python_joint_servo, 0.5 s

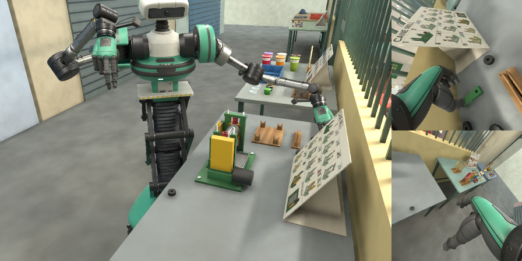R joints 82 48 -44 107 61 -106 46, 504 -218 424, 0 0 -100, 100 -8 0, 96, tips 15 -12 123, 24 105 124, 6 106 125, -10 40 66, -21 39 59. L joints 7 55 19 61 77 -56 -69, 446 670 79, 16 26 -95, -93 36 -6, 42, tips 15 -18 124, 21 -75 125, 4 -75 125, -13 -76 122, -28 -78 109. Torso joints 314. Base. Camera 1497 -149 706, -88 18 -44, 21 98 -1
right.servo_j([1.426, 0.844, -0.763, 1.873, 1.056, -1.843, 0.804])
right.gripper.move(0.096)
right.move_thumb(0.015, -0.012, 0.123)
right.move_index(0.024, 0.105, 0.124)
right.move_middle(0.006, 0.106, 0.125)
right.move_ring(-0.010, 0.040, 0.066)
right.move_little(-0.021, 0.039, 0.059)
left.servo_j([0.121, 0.967, 0.329, 1.067, 1.344, -0.976, -1.204])
left.gripper.move(0.042)
left.move_thumb(0.015, -0.018, 0.124)
left.move_index(0.021, -0.075, 0.125)
left.move_middle(0.004, -0.075, 0.125)
left.move_ring(-0.013, -0.076, 0.122)
left.move_little(-0.028, -0.078, 0.109)
torso.move(0.314)
base.move(0.000, 0.000, 0.000)

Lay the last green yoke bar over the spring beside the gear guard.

right.servo_j([1.428, 0.843, -0.764, 1.873, 1.056, -1.845, 0.805])
right.move_thumb(0.015, -0.013, 0.123)
right.move_middle(0.006, 0.107, 0.125)
right.move_little(-0.021, 0.039, 0.058)
left.servo_j([0.120, 0.966, 0.331, 1.066, 1.346, -0.976, -1.207])
left.move_index(0.021, -0.075, 0.126)
base.move(-0.012, 0.014, -0.054)
